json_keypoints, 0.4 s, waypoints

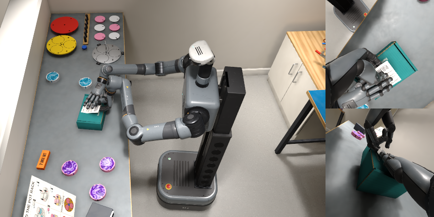R 650 -138 874, 12 36 -93, 32 87 38, 30, tips 58 104 74, 34 147 91, 6 153 102, -22 145 96. L 628 -55 959, 85 0 -53, 53 -9 84, 13, tips 19 -39 121, 26 -69 126, 6 -67 126, -13 -40 67. Base. Camera 264 1069 2408, -2 -62 -79, -100 -4 5
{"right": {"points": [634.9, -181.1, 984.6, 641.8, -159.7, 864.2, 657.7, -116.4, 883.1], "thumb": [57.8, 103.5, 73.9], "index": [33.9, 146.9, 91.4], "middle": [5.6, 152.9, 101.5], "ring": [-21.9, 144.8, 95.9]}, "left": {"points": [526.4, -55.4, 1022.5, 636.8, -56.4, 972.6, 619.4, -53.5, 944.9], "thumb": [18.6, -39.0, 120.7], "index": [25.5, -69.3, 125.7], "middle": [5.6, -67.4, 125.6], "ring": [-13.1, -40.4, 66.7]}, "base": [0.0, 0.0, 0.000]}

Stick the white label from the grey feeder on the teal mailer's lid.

{"right": {"points": [634.7, -175.4, 976.9, 642.2, -153.5, 857.9, 653.3, -122.7, 869.3], "thumb": [61.0, 102.6, 73.9], "index": [31.7, 127.8, 109.6], "middle": [5.6, 151.4, 103.0], "ring": [-21.8, 144.0, 97.0]}, "left": {"points": [529.3, -57.2, 1026.1, 640.8, -58.8, 977.5, 619.2, -55.2, 944.1], "thumb": [16.9, -27.9, 121.9], "index": [25.2, -65.0, 125.1], "middle": [5.6, -64.6, 125.5], "ring": [-13.1, -41.0, 66.6]}, "base": [0.0, 0.0, -0.001]}
